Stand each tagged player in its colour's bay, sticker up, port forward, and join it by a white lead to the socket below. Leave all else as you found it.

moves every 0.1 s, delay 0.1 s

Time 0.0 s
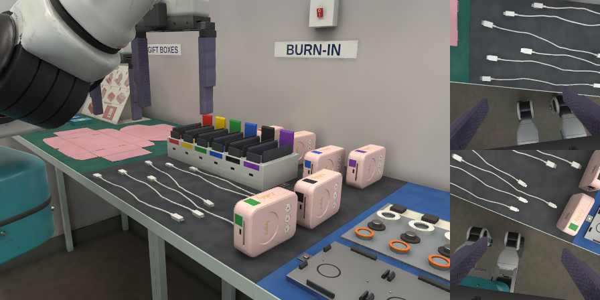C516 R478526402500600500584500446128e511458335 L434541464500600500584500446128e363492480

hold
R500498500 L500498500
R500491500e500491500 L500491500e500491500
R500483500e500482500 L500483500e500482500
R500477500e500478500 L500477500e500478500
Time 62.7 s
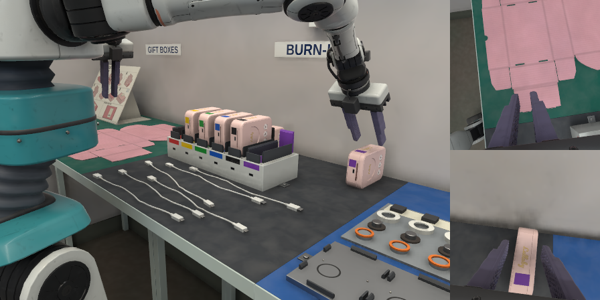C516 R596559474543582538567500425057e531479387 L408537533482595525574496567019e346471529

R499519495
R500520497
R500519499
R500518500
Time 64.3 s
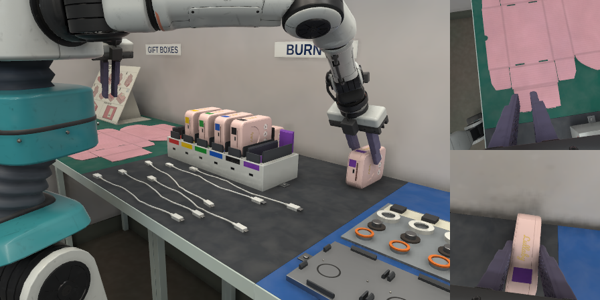C516 R595571472543582538566501425042e531484388 L408537533482595525574496567019e346471529

R482474502
R470467503
R460468502500499500500
R455469503
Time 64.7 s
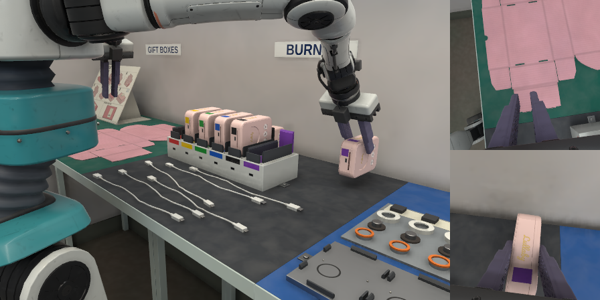C516 R590564473543582538566500425042e531481383 L408537533482595525574496567019e346471529

R454470503
R455470503
R455470504
R454470504e499490499
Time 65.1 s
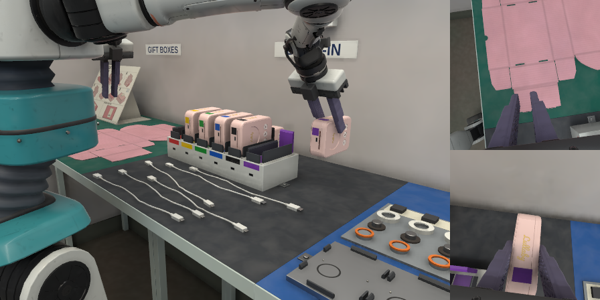C516 R571551474543582538567500425042e530478375 L408537533482595525574496567019e346471529

R454469504e499488501
R454470504500499501500e499488504
R454475503e499488508
R455490503499499500500
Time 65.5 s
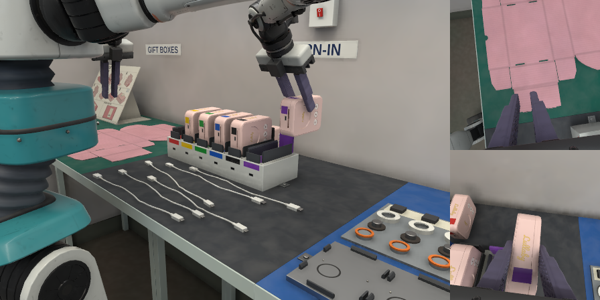C516 R549536476542582539567501426042e529474375 L408537533482595525574496567019e346471529

R458508503
R473524502
R489531501500499501500
R497522500
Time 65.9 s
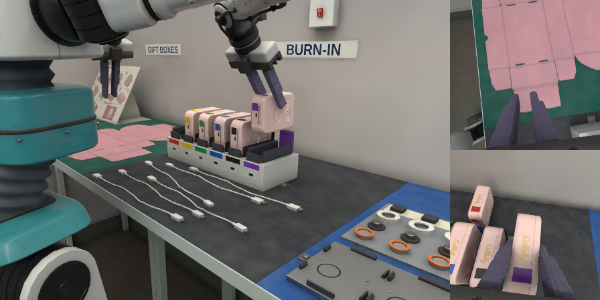C516 R533536477543582539567500426042e530471382 L408537533482595525574496567019e346471529

hold
hold
R500499500
R501501500
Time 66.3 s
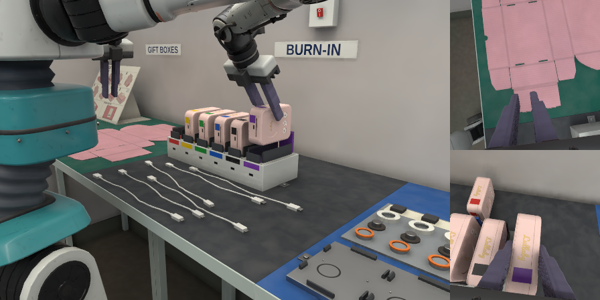C516 R531543477542582539568500427042e530473382 L408537533482595525574496567019e346471529

R501507500
R501514500501500500500
R501519499
R501519499
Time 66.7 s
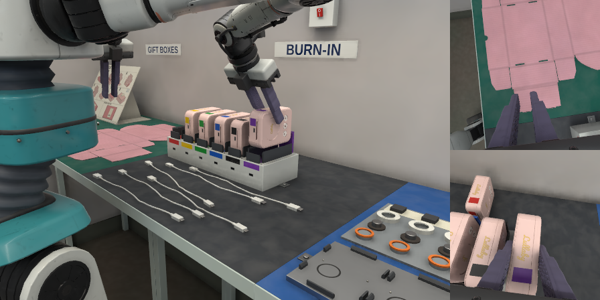C516 R532546477542582539568501426042e530474383 L408537533482595525574496567019e346471529

R500516500
R499511500500500500514
R499505500
hold
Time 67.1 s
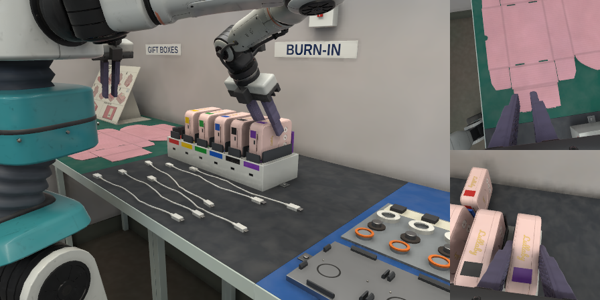C516 R532553477542582539568501426042e531477384 L408537533482595525574496567019e346471529

hold
hold
hold
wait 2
R500484500 L485501509
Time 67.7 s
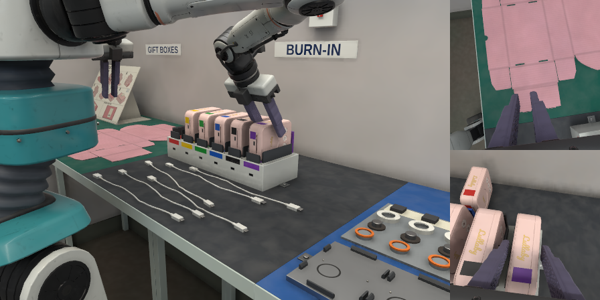C516 R532554477542582539568501426056e531477384 L408537533482595525574496567019e346471529

R500467500e498488494 L471502518
R499455502498500501500e497481497 L464503521500499500500
R500455506497500503500 L467503519
R503474523496499504500 L480501512
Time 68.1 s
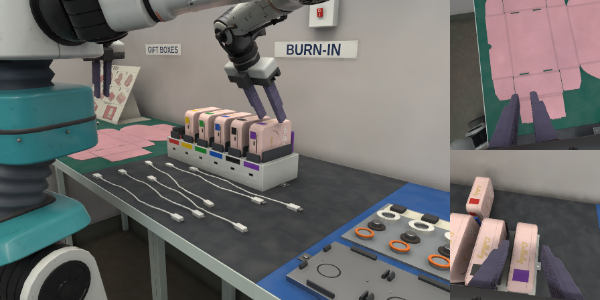C516 R532541477541582539568501426056e530472382 L398538539482595525574496567019e335473528

R505497540496499504500
R505512549496499503500
R505517550496500503500
R505518550497500503500
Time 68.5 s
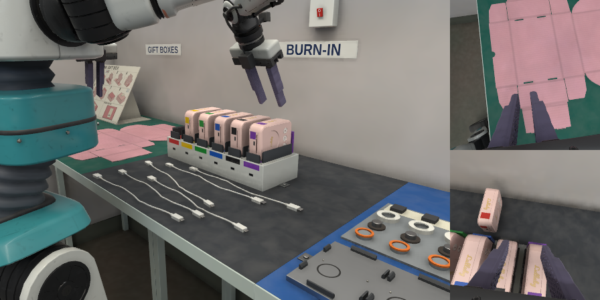C516 R533537492536587534569500427056e529467397 L393538542482595525574496568019e330473526

R505518550497499503500
R506519550497499503500e483510551
R506519550498499503500e479512550
R506518547498499503500
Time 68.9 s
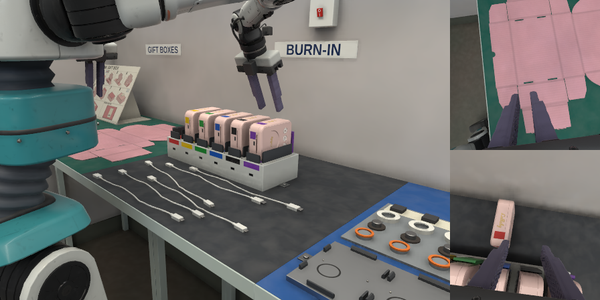C516 R535544511531590529569500428056e523470421 L393538542481595525574496568019e330473527

R506518544498499502500
R504523534498500502500
R502528521498500502500
R502522509499499501500 L500500500
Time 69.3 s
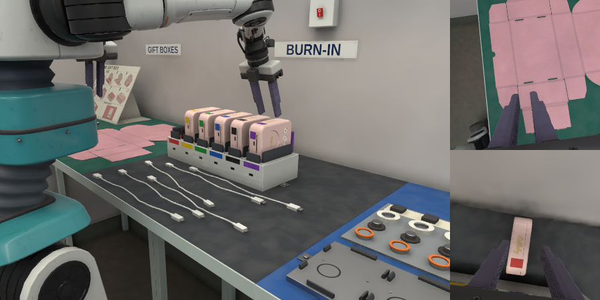C516 R537553532525594525570500428056e511479441 L393538542481595525574496568019e330473527

R502510503
hold
hold
hold
